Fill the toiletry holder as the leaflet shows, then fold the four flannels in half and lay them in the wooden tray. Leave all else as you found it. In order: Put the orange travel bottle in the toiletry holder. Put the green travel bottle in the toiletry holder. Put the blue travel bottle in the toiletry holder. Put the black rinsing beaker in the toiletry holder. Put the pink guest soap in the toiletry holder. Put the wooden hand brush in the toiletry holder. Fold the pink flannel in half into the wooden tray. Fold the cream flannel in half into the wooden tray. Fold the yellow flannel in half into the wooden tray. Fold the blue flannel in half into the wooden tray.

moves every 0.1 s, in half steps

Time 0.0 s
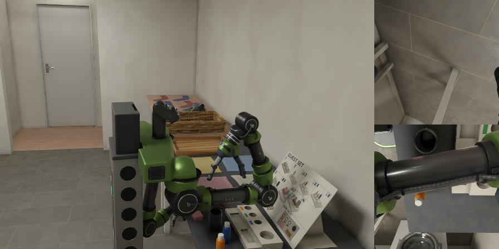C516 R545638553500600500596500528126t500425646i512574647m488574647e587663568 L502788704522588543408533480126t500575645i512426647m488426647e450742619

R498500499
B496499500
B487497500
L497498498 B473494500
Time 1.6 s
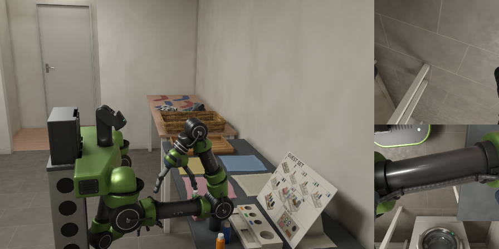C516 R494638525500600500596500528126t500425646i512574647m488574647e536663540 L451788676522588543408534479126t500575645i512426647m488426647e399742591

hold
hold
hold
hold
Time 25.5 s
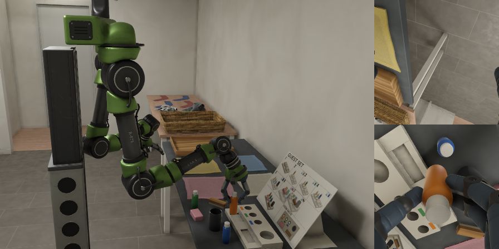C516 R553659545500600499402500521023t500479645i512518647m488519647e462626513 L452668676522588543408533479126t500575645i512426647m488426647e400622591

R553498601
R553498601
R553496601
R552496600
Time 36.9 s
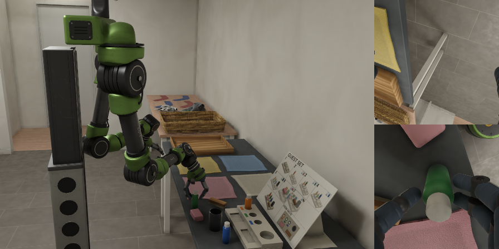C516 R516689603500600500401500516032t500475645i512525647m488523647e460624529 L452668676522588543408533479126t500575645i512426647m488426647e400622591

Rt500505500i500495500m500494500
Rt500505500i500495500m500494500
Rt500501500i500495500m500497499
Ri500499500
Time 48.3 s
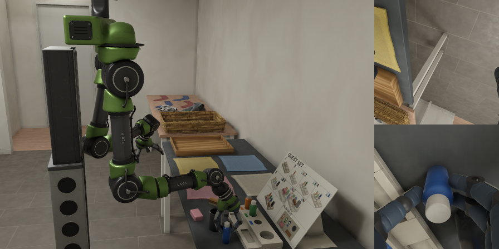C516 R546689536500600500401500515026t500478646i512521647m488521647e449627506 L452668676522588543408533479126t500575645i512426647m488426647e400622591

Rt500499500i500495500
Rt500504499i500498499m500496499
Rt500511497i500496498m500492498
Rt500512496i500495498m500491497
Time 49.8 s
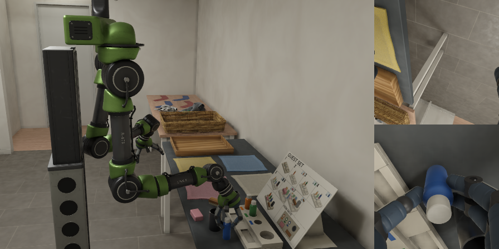C516 R546683536500600500401500515023t500479645i512519646m488520647e449627506 L452668676522588543408533479126t500575645i512426647m488426647e400622591

R511428509t500513496
R525432517
R547450534
R568470546
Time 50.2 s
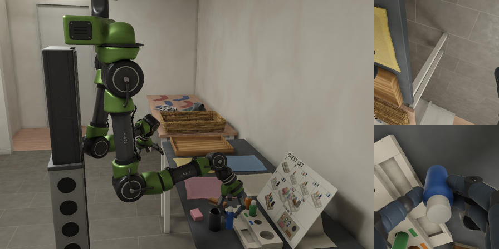C516 R549673538500600500401500515023t500479645i512519646m488520647e454627508 L452668676522588543408533479126t500575645i512426647m488426647e400622591

R581486555
R586494559
R587496561
R587496561
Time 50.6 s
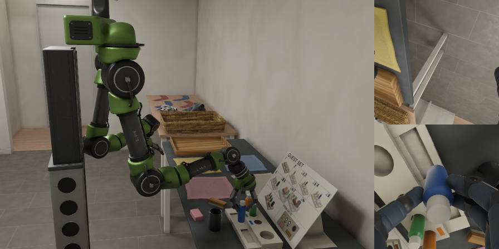C516 R563670547500600500401500515023t500479645i512519646m488520647e469624516 L452668676522588543408533479126t500575645i512426647m488426647e400622591

R585494557
R581494555
R570498547
R558506540
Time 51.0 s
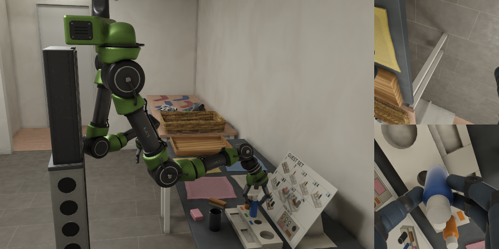C516 R579670558500600499401500515023t500479645i512519646m488520647e484619523 L452668676522588543408533479126t500575645i512426647m488426647e400622591

R537520527
R519530514
R507532504
R500526500
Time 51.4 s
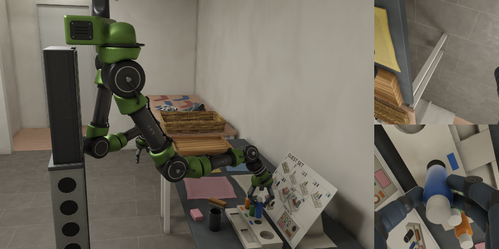C516 R584674561500600499401500516023t500479645i512519646m488520647e489616526 L452668676522588543408533479126t500575645i512426647m488426647e400622591

R498516499
hold
hold
R498498499
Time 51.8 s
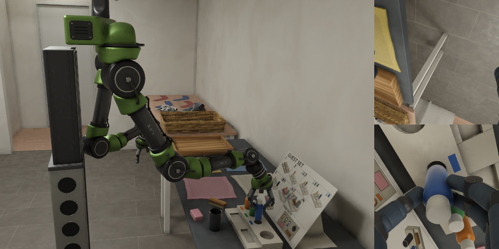C516 R584677561500600500401500515023t500479645i512519646m488520647e489616526 L452668676522588543408533479126t500575645i512426647m488426647e400622591

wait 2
R498504499
R498510499
R500516500
R500518500
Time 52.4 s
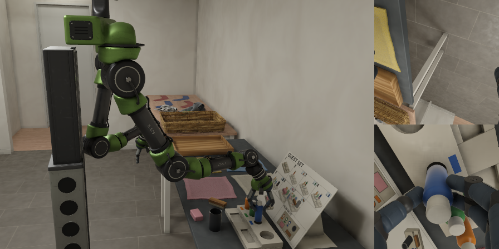C516 R584678561500600500401500516023t500479645i512519646m488520647e489616526 L452668676522588543408533479126t500575645i512426647m488426647e400622591

R500518500
R498518499
R498516499
R498518499
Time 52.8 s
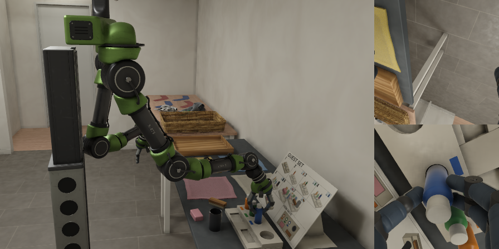C516 R584682561500600500401500516023t500479645i512519646m488520647e490616526 L452668676522588543408533479126t500575645i512426647m488426647e400622591

R498516499
R498518499
R498516499
R498514499
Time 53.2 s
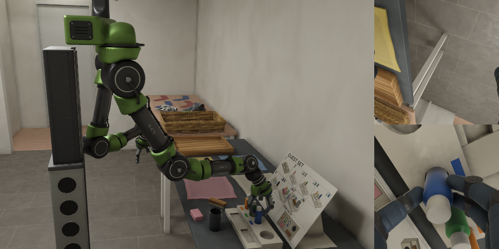C516 R584685561500600500401500515023t500479645i512519646m488520647e490615527 L452668676522588543408533479126t500575645i512426647m488426647e400622591

R498510499
hold
R498500499
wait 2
Rt500506498i500496499m500494498
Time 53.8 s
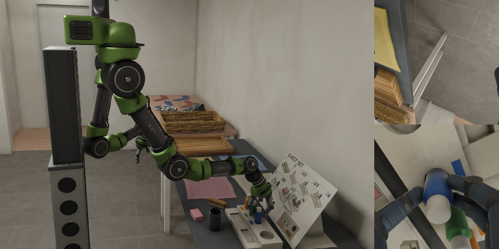C516 R584686561500600500401500516023t500479645i512519646m488520647e490615527 L452668676522588543408533479126t500575645i512426647m488426647e400622591

Rt500500501i500499500m500499500
Rt500498500i500501500m500501500
Rt500498500i500503500m500503500
Rt500497499i500504500m500504500
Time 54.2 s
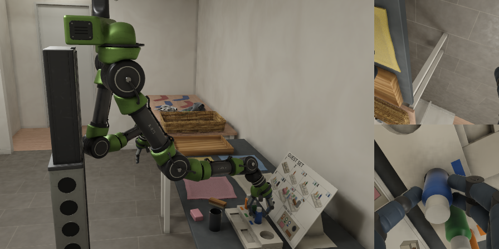C516 R584686561500600500401500516028t500476646i512521647m488522647e490615527 L452668676522588543408533479126t500575645i512426647m488426647e400622591

Rt500493500i500509500m500509500
Rt500488500i500512500m500512500
Rt500491500i500510500
hold
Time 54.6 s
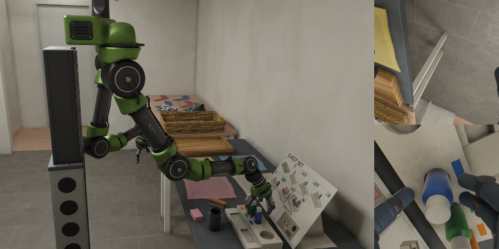C516 R584686561500600500401500516050t500466645i512532647m488533647e490615527 L452668676522588543408533479126t500575645i512426647m488426647e400622591

hold
hold
Ri500501500
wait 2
R498492499t500492500i500509500m500508499
R498482499t500487500i500513500m500513499
R498468499m500511500
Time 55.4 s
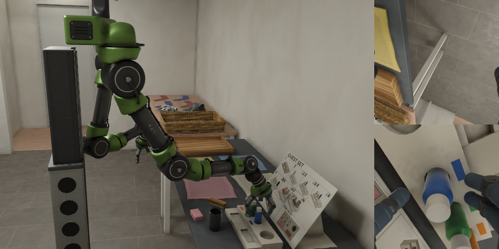C516 R584685561500600500401500515065t500458645i512541647m488541647e490615527 L452668676522588543408533479126t500575645i512426647m488426647e400622591

R498456499
R498442499
R497430498
R489424498
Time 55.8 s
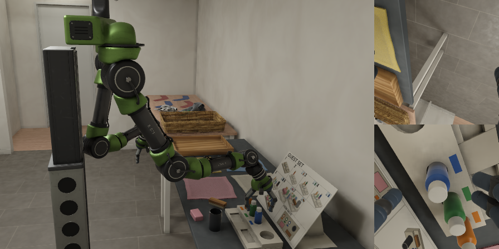C516 R584678561500600500401500516077t500452645i512546647m488547647e489616526 L452668676522588543408533479126t500575645i512426647m488426647e400622591

R478424498
R452444499
R425464496500502500500
R404484495500504500500
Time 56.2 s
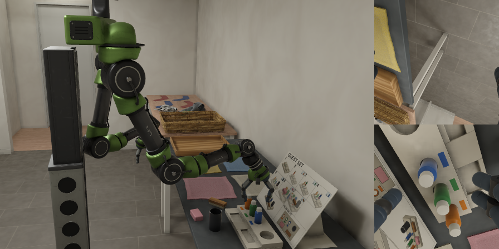C516 R578667561501600500401501516077t500452645i512546647m488547647e484619524 L452668676522588543408533479126t500575645i512426647m488426647e400622591

R393492495
R390498496501504503500
R388500495
R388500495499504502500
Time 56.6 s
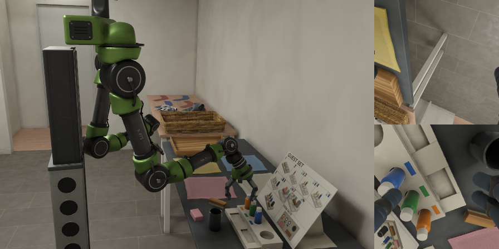C516 R560666561500600500402500518077t500452645i512546647m488547647e470624519 L451668676522588543408533479126t500575645i512426647m488426647e400622591

R391500494
R399504497500504500500
R412508495
R432522496
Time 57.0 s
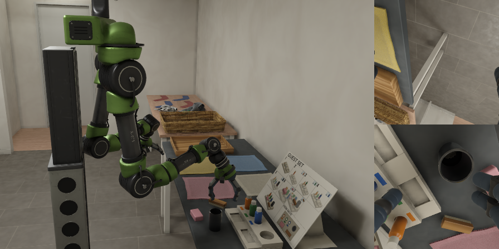C516 R543666560501600500402501520077t500452645i512546647m488547647e457626513 L451668676522588543408533479126t500575645i512426647m488426647e400622591

R454536498
R475550499
R487558499
R496560500
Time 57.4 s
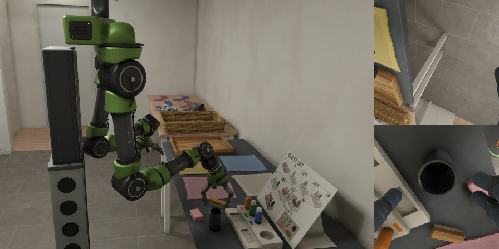C516 R537674560500600500402500520077t500452645i512546647m488547647e453627509 L452668676522588543408533479126t500575645i512426647m488426647e400622591

R498560499
R498556499
R498552499
R498542499
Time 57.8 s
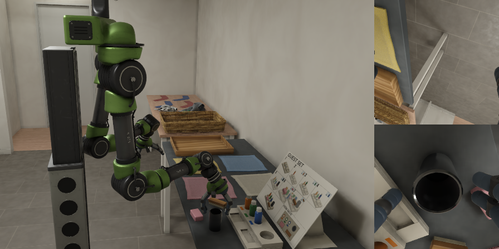C516 R537684560500600500402500520077t500452645i512546647m488547647e453627509 L452668676522588543408533479126t500575645i512426647m488426647e400622591

R498530499
R498516499
hold
hold
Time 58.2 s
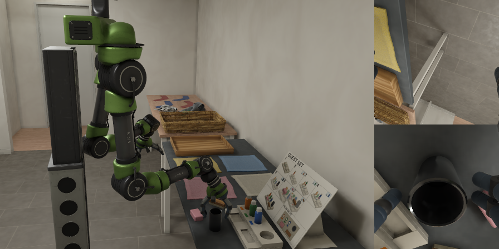C516 R537688560500600500402500520077t500452645i512546647m488547647e453627509 L452668676522588543408533479126t500575645i512426647m488426647e400622591

hold
Rt500504500i500496500m500496500
Rt500505500i500495500
Rt500505500i500495500m500496500
Rt500505500i500495500m500495500
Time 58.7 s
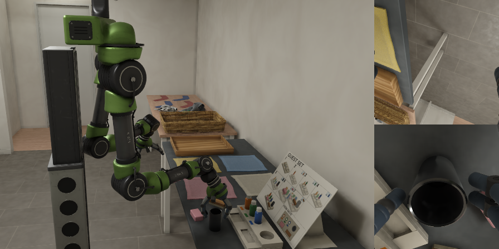C516 R537688560500600500402500520068t500457645i512542647m488543647e453627509 L452668676522588543408533479126t500575645i512426647m488426647e400622591

Rt500505500i500495500m500495500
Rt500505500i500495500m500495500
Rt500505500i500495500m500495500
Rt500505500i500495500m500495500
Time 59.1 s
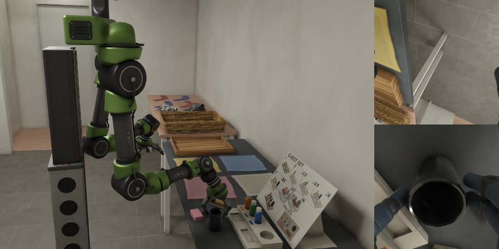C516 R537688560500600500402500520056t500463645i512536647m488537647e453627509 L452668676522588543408533479126t500575645i512426647m488426647e400622591

Rt500505500i500495500m500495500
Rt500505500i500495500m500495500
Rt500499500i500495500m500495500
Rt500501500i500499500m500499500
Rt500507499i500496499m500496499
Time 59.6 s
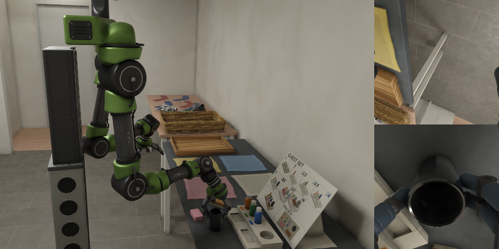C516 R537688560500600500402500520051t500465646i512533647m488533647e453627509 L452668676522588543408533479126t500575645i512426647m488426647e400622591

Rt500513497i500493498m500493498
Rt500515497i500490498m500490498
hold
Ri500489498m500489498
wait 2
R498492499
R498482499
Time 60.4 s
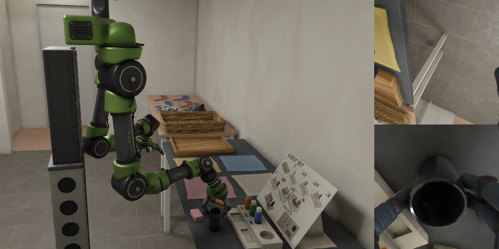C516 R537688560500600500402500520048t500467645i512532646m488533647e453627509 L452668676522588543408533479126t500575645i512426647m488426647e400622591

R498468499
R498456499
R498440499
R501430498
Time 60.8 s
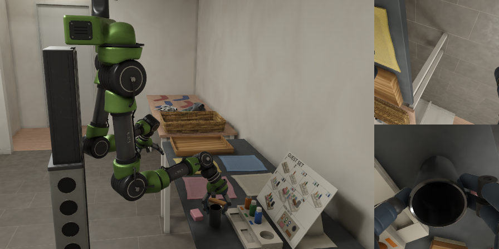C516 R537683560500600500402500520048t500467645i512532646m488533647e452627509 L452668676522588543408533479126t500575645i512426647m488426647e400622591

R514428492
R531434484
R558454474
R579472466
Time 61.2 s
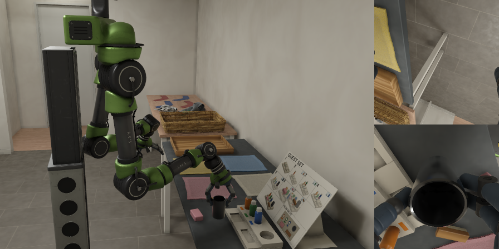C516 R541670558500600500402500520048t500467645i512532646m488533647e455627511 L452668676522588543408533479126t500575645i512426647m488426647e400622591

R593488459
R597494456500502500500
R600496456
R600496456
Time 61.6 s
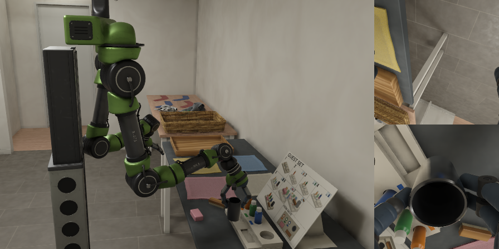C516 R557669551499600500402499521048t500467645i512532646m488533647e465625515 L452668676522588543408533479126t500575645i512426647m488426647e400622591

R600494456
R600494456
R596494458
R591494459
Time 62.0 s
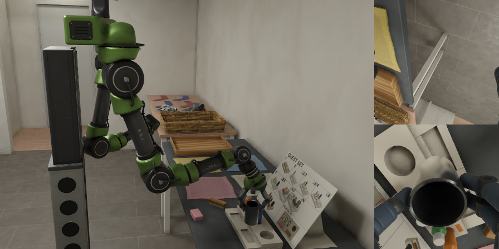C516 R574669544499600500402499521048t500467645i512532646m488533647e477622517 L452668676522588543408533479126t500575645i512426647m488426647e400622591

R580498465
R568504469
R547516477
R527528486
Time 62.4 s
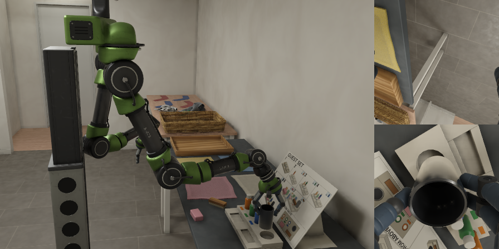C516 R586669539499600500402499521048t500467645i512532646m488533647e487618518 L452668676522588543408533479126t500575645i512426647m488426647e400622591

R510530495
R503524499
R498514499
hold
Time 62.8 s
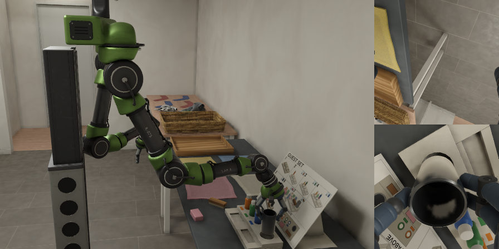C516 R589675538500600500402500521048t500467645i512532646m488533647e488618518 L452668676522588543408533479126t500575645i512426647m488426647e400622591

hold
hold
hold
R497504501
R497510501
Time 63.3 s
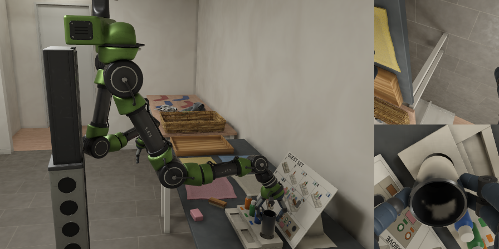C516 R589675538500600500402500521048t500467645i512532646m488533647e488618518 L452668676522588543408533479126t500575645i512426647m488426647e400622591

R497516501
R497518501
R497518501
R498518499
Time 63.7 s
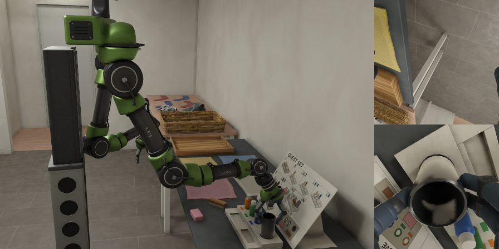C516 R588678538500600500402500521048t500467645i512532646m488533647e488618518 L452668676522588543408533479126t500575645i512426647m488426647e400622591

R498516499
R498518499
R498516499
R498518499
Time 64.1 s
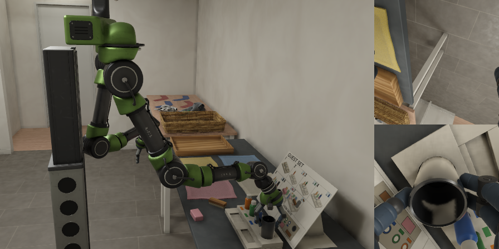C516 R588682538500600500402500521048t500467645i512532646m488533647e488618518 L452668676522588543408533479126t500575645i512426647m488426647e400622591

R498516499
R498514499
R497508501
hold
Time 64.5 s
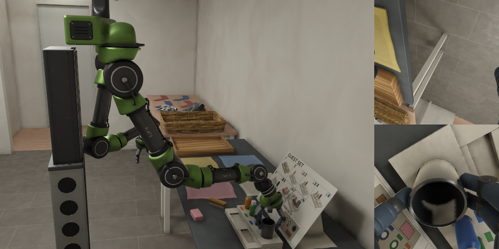C516 R588685538500600500402500521048t500467645i512532646m488533647e489617518 L452668676522588543408533479126t500575645i512426647m488426647e400622591

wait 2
R498498499
hold
Rt500506499i500494499m500494499
Rt500501500i500499500m500499500
Rt500499500i500502500m500502500
Rt500498500i500503500m500503500
Rt500497500i500504500m500504500
Rt500492500i500508500m500507500
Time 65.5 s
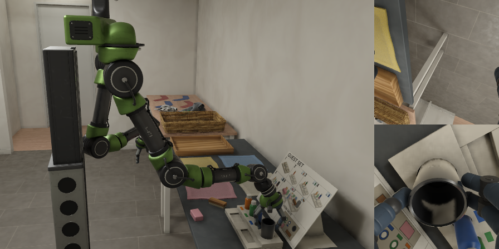C516 R588685538500600500402500521053t500465645i512535647m488535647e489617518 L452668676522588543408533479126t500575645i512426647m488426647e400622591

Rt500488500i500511500m500510500
hold
Rt500495500i500505500
hold
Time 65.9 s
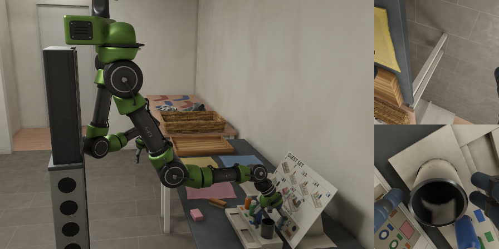C516 R588685538500600500402500521075t500453645i512546647m488545647e489617518 L452668676522588543408533479126t500575645i512426647m488426647e400622591

hold
Rm500501500
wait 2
R498492499t500492500i500508500m500508500
R498482499t500490500i500510500m500510500
R500466500
R497452501
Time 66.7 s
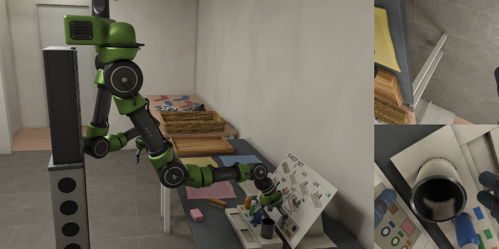C516 R589683538500600500402500521090t500446645i512553647m488553647e489618518 L452668676522588543408533479126t500575645i512426647m488426647e400622591

R497434501
R494424501
R479426511500506500500
R459438522500512500500
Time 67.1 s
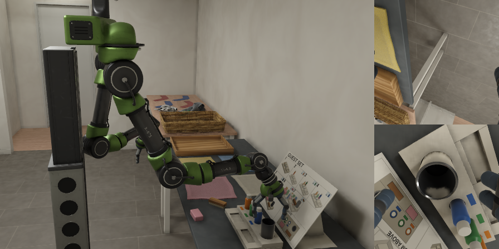C516 R588671538500600500402500521095t500444645i512555647m488555647e488618518 L452668676522588543408533479126t500575645i512426647m488426647e400622591

R432462538500520500500
R414482548500526500500
R400500556499530502500
R396504558499532502500
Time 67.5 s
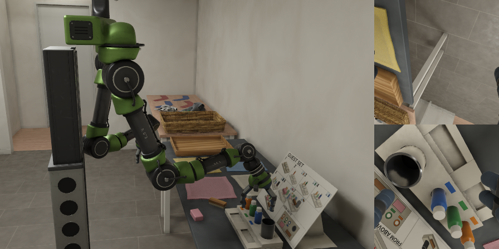C516 R575667546500600500406500534095t500444645i512555647m488555647e479621519 L452668676522588543408533479126t500575645i512426647m488426647e400622591

R396506558500532500500
R397504557500532500500
R397506557500532500500
R397510557501532503500
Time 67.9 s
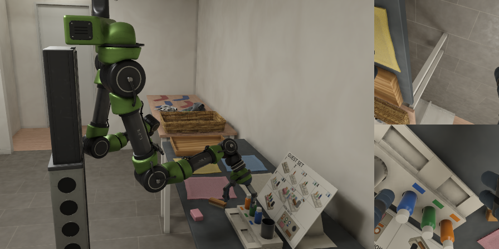C516 R560667555501600500413501549095t500444645i512555647m488555647e470624520 L452668676522588543408533479126t500575645i512426647m488426647e400622591

R402514557501532503500
R405520555502532501500
R411526553500532500500
R413532550500534500500
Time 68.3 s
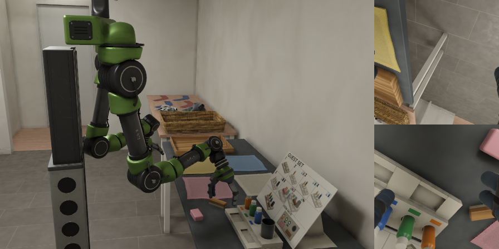C516 R542671566501600500425500567095t500444645i512555647m488555647e464625520 L452668676522588543408533479126t500575645i512426647m488426647e400622591

R416536549499536502500
R419538549501536503500
R421540548501534503500
R427538547502532501500
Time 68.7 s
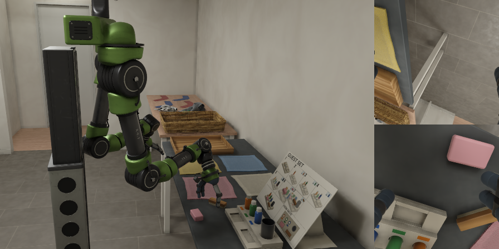C516 R528677574500600500441500581095t500444645i512555647m488555647e462625522 L452668676522588543408533479126t500575645i512426647m488426647e400622591

R435532540500528500500
R445526532500524500500
R459520522502518501500
R472514516502512501500
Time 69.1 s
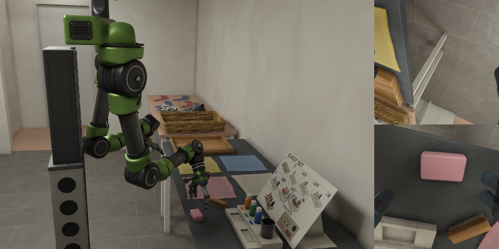C516 R519682580501600499452501588095t500444645i512555647m488555647e462624525 L452668676522588543408533479126t500575645i512426647m488426647e400622591

R483508508
hold
hold
hold
R499504497500502500500t500502500i500498500m500498500
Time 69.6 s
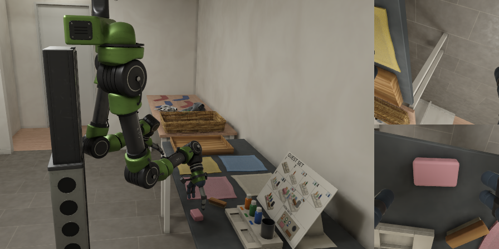C516 R517683582500600500456500590095t500444645i512555647m488555647e462624525 L452668676522588543408533479126t500575645i512426647m488426647e400622591

R499512497500506500500t500504500i500497500
R499524497500512500500t500502500i500498500
R499534497500516500500t500505500i500496500m500497500
R499542497500516500500t500499500i500499500m500499500
